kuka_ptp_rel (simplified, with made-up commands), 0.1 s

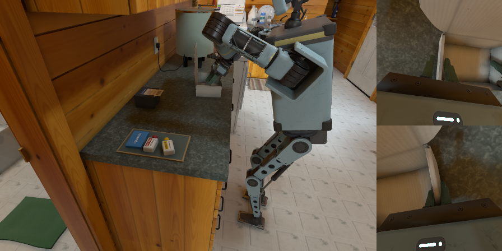R joints 108 51 -108 117 52 -55 62, 517 -197 28, 51 17 -84, 32 -95 0, 9. L joints 133 6 -116 118 74 -77 126, 427 20 104, 53 12 -84, 22 -98 -1, 24. Torso joints 473. Base. Camera 96 1127 564, 32 -76 -56, -92 -40 1

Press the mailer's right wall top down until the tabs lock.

R: PTP_REL {A1 -0.44, A2 -0.22, A3 -0.02, A4 -0.24, A5 -0.47, A6 0.16, A7 0.25}
R: GRIP(8.0)
L: PTP_REL {A1 -0.03, A2 -0.02, A3 -0.02, A4 -0.13, A5 0.02, A6 0.04, A7 -0.11}
